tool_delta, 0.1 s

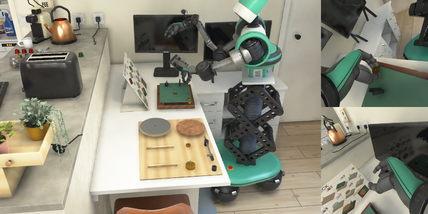R 37 652 2191, -68 64 -36, -47 -1 88, 20, tips 14 23 124, 15 71 126, 7 44 74, -10 40 66, -22 39 59. L 168 964 2069, 0 100 2, -71 1 -71, 18, tips 16 -32 124, 24 -64 124, 5 -66 125, -10 -43 56, -22 -42 50. Base. Camera 1034, -1 49 87, 100 2 0

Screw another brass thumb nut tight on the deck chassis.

R500501500500500500501t500500500i500500500m500500500r500500499l500500499 L499499500500500500485t499493498i500502499m500504499r500500500l501501500 B500500500
